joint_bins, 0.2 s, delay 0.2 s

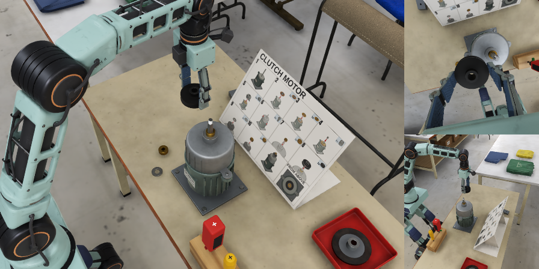R joints -5 22 13 79 -5 79 18, 530 126 351, 0 1 -100, 0 -100 -1, 74. Torso joints 307. Base. Camera 140 -520 1130, 33 52 -79, 84 -54 0

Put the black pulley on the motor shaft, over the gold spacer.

134 127 126 130 129 126 120 115 128 128 128 128
